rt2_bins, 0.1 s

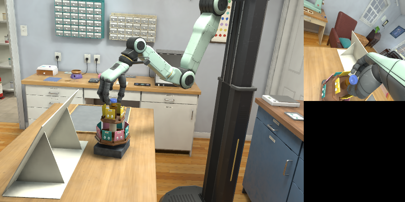R 590 256 249, 0 -1 -100, 88 48 -1, 37, tips 20 28 149, 31 84 150, 8 84 150, -13 49 79. Base. Camera 639 1329 601, -19 -93 -31, -98 18 6

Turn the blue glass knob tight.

0 128 128 128 128 128 158 173 128 128 128 128 128 128 128 128 128 128 128 128 128 128 128
